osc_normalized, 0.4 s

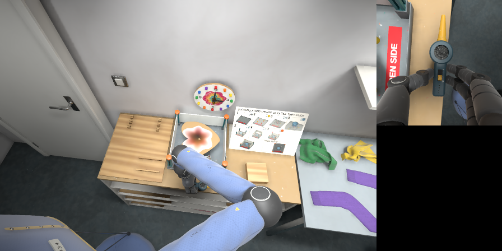R 669 -214 55, 12 -22 -97, -89 -45 -1, 23, tips 0 -22 176, 15 24 178, -15 24 178. Base. Camera 335 -393 1312, 44 28 -85, 53 -85 0

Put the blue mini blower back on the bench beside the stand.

[-0.039, 0.420, -0.058, 0.004, 0.006, 0.015, 0.89, 0.000, 0.000, 0.000, 0.000, 0.000, 0.000, 0.000, 0.000, 0.000, 0.000, -0.001, -0.002]
